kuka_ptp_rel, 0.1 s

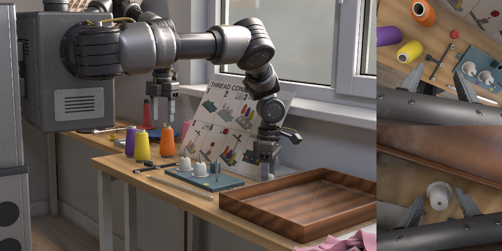R joints 95 5 -131 66 -53 20 -152, 621 -140 27, 0 0 -100, -79 -62 0, 64. L joints 113 32 -118 121 -67 9 18, 458 228 166, 0 0 -100, 39 -92 0, 60. Torso joints 691. Base. Camera -324 -1345 482, 48 86 -19, 87 -49 1

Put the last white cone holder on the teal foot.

R: PTP_REL {A1 -0.11, A2 -0.01, A3 -0.04, A4 -0.09, A5 0.07, A6 -0.02, A7 -0.03}
L: PTP_REL {A1 0.00, A2 -0.05, A3 0.01, A4 -0.03, A5 -0.01, A6 0.02, A7 0.02}
